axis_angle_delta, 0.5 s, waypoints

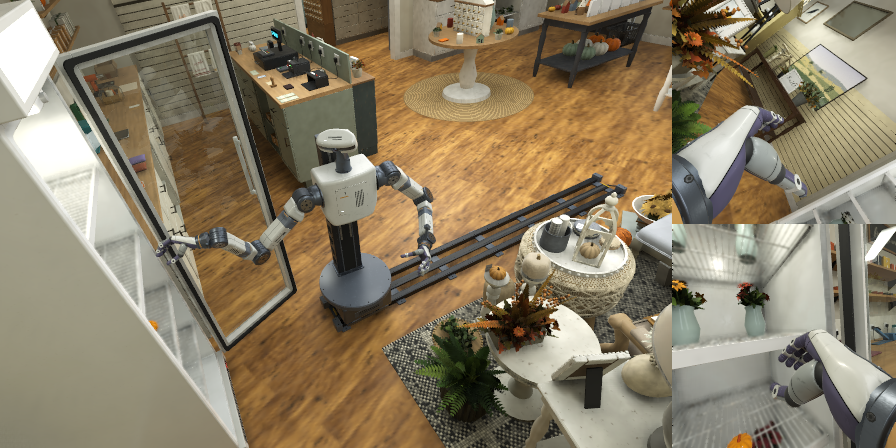R 247 -853 547, 30 -86 -42, -59 -51 62, 35, tips 15 22 124, 21 72 125, 4 72 125, -13 73 122, -28 74 109. L 460 138 241, 20 -97 14, -98 -21 -5, 96, tips 15 12 123, 21 -106 124, 4 -106 125, -13 -107 122, -28 -104 102. Base. Camera 1516 -471 1524, -74 20 -64, 35 93 -12

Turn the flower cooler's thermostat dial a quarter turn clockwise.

right position: -6.3 -1.1 19.3; rotation: -0.86 -0.17 -0.47 22.3; gripper: 3.6; thumb: 0.0 -0.1 0.0; index: 0.0 0.0 0.0; middle: 0.0 0.0 0.0; ring: 0.0 0.1 0.0; little: 0.0 0.1 0.0
left position: 0.0 0.0 0.0
base: 0.0 0.0 0.0
